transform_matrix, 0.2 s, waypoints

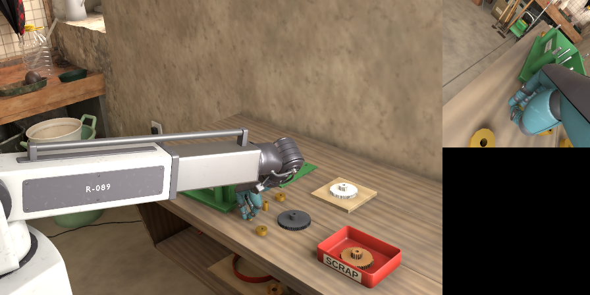R 646 -135 22, 0 0 -100, 12 99 0, 3, tips 14 49 117, 21 62 123, 3 73 128, -13 59 119, -28 67 108. Base. Camera -258 -791 743, 70 57 -42, 60 -79 -7
matrix: -0.993 0.117 0.001 0.646 0.117 0.993 0.000 -0.135 -0.001 0.000 -1.000 0.022; gripper: 0.003; thumb: 0.014 0.049 0.117; index: 0.021 0.062 0.123; middle: 0.003 0.073 0.128; ring: -0.013 0.059 0.119; little: -0.028 0.067 0.108
base: 0.000 0.000 0.000

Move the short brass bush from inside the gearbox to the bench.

matrix: -0.993 0.117 0.001 0.647 0.117 0.993 0.000 -0.135 -0.001 0.000 -1.000 0.020; gripper: 0.000; thumb: 0.013 0.054 0.115; middle: 0.003 0.067 0.126; ring: -0.012 0.059 0.119; little: -0.027 0.068 0.107
